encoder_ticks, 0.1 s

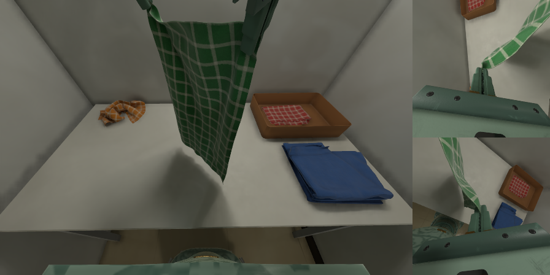R joints 144 23 -85 107 153 -123 83, 390 -67 494, 46 -4 -89, 62 -70 35, 2. L joints 115 24 -54 72 139 -137 -6, 558 129 527, 37 -31 -88, -86 26 -45, 2. Torso joints 320. Base. Head 0 49. Camera 151 0 553, 66 0 -75, 0 -100 0
3692,2315,1081,3266,3793,647,2995,2,3359,2316,1432,2871,3628,492,1982,2,320,0,0,2048,2047,2602

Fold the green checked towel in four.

3707,2298,1069,3238,3828,629,2986,0,3347,2319,1447,2878,3631,477,1928,5,320,0,0,2048,2047,2602
